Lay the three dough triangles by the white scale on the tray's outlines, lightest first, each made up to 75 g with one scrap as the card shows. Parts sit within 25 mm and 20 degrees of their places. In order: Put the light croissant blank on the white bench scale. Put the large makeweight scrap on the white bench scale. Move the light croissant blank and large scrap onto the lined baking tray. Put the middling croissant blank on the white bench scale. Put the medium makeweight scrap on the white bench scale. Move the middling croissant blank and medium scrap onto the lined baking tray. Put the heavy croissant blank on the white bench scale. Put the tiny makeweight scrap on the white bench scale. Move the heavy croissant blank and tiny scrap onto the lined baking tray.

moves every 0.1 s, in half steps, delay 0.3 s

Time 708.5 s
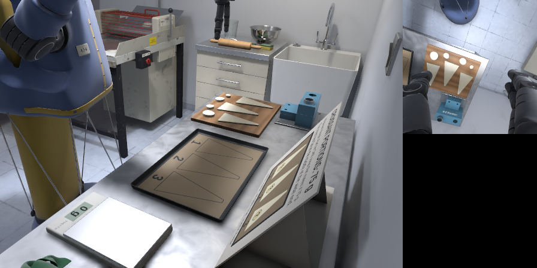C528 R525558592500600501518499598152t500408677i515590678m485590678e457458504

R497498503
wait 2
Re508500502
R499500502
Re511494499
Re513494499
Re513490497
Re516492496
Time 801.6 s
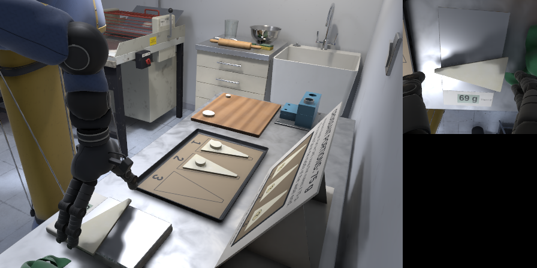C528 R453622382500600500454500411152t500397670i515601672m485601672e356490376

hold
hold
R497496503
hold
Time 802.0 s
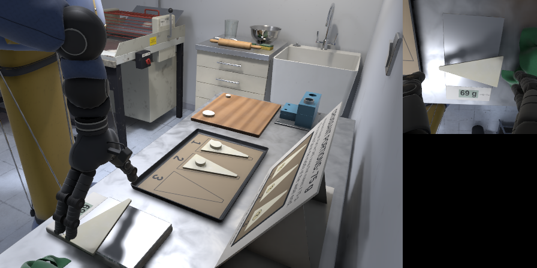C528 R453617381500600500454500411152t500397670i515601672m485601672e354490376

hold
R499494504
hold
hold
hold
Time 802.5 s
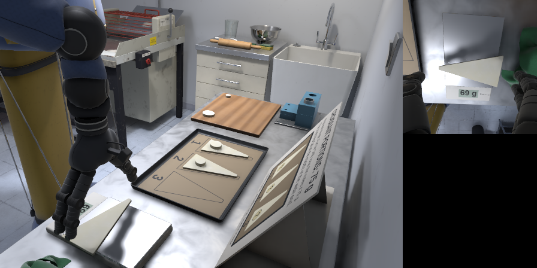C528 R453617382500600500454500411152t500397670i515601672m485601672e354490376

R505496526t500508505i500494504m500492505
R517496554t500512507i500489507m500488506
R530494582t500512506i500489506m500488505
R540494600t500510502i500488503m500489502
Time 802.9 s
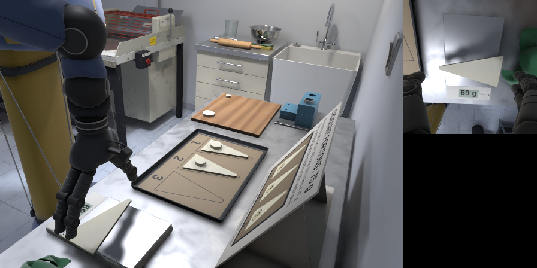C528 R453617382500600500454500411152t500397670i515601672m485601672e354490376

R544494613t500506501i500488501m500488501
R545494619i500488500m500487500
R544496623t500502500i500489500m500488500e589490509
R544494621t500510500i500489500m500488500e592490512
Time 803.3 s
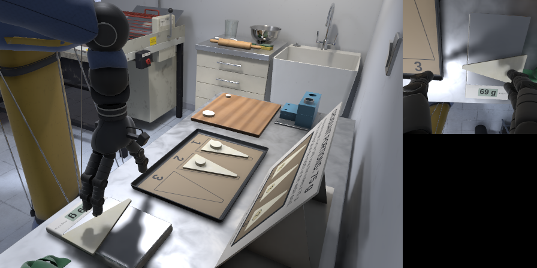C528 R461616399500600499454499411150t500412677i515586678m485585678e363489376

R544494621t500510500i500489500m500488500e599492518
R544496621t500510500i500489500m500488500e602500523
R547494620t500508499i500489500m500488500e604496528
R545494619t500509499i500489500m500488500e603496532
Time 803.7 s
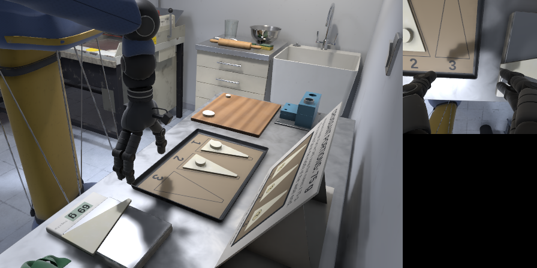C528 R471616424500600499454499411127t500420677i515571678m485569678e382487378

R544492621t500509500i500489500m500488500
R544496621t500510500i500488500m500488500
R547494620t500510500i500488500m500488500
R544494621t500510500i500488500m500488500
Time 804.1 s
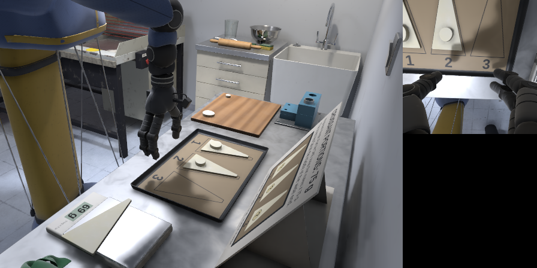C528 R481615449500600499454499411101t500432676i515557678m485554678e405486384

R544494621t500510500i500488500m500488500
R544494621t500510500i500488500m500488500
R545494619t500512500i500488500m500489500
R544494621t500512500i500489500m500495500
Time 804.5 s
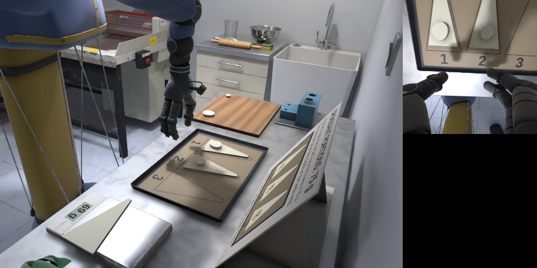C528 R490615471500600499454499411078t500442677i515544678m485541678e429487395

R546494622t500512500i500494500m500496500e597488586
R546494622t500512500i500496500e594484591
R546494622t500512500e586498591
R543496619t500502499i500497499m500497499e575514590
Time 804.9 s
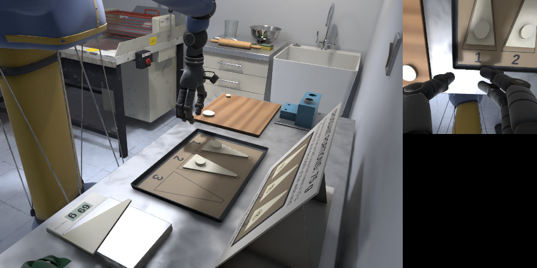C528 R501614499499600500454499411047t500458677i515529678m485528678e451489411

R543494617t500503500i500499500m500499500e570510593
R545494619t500502500i500499500m500499500e569508599
R546496622t500506499i500497499m500498499e565510604
R546494624t500501500i500500499m500501500e559512607
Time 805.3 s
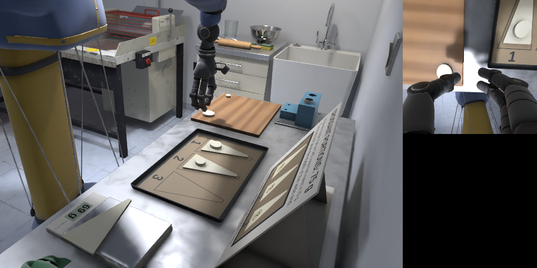C528 R512614524499600499454499411034t500468676i515526678m485525678e470488431

R544494621t500501500i500501500e554510607
R544494621e549502610
R543498619e545476619
R545492619e539476620
